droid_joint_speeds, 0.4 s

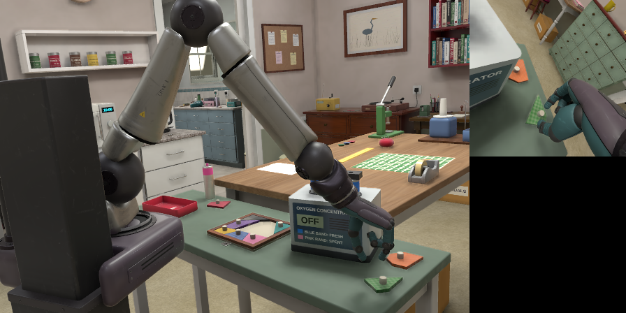R joints 71 34 1 110 -120 1 121, 247 -480 67, 0 1 -100, 32 -95 -1, 12, tips 15 28 124, 15 67 126, 7 43 74, -10 40 66, -22 39 60. Torso joints 654. Camera -578 -569 451, 89 41 -19, 41 -91 -8

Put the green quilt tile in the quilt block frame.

[-0.02, 0.07, -0.07, -0.08, 0.04, -0.05, -0.03, 0.87, 0.000, 0.000, 0.000, 0.000, 0.000, 0.000, 0.000, 0.000, 0.000, 0.000, 0.000, 0.000, 0.000, 0.000, 0.000, 0.000]
